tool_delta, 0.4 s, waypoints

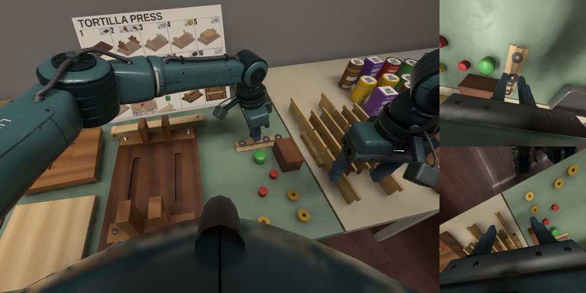R 261 356 219, -2 100 0, -100 -2 1, 72. L 99 450 415, 19 98 4, -22 0 98, 23. Base. Head 0 51. Camera 501, 0 78 63, 100 0 0

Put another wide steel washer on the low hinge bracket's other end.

R403540529492505565461 L565514420499500495477 B500500500
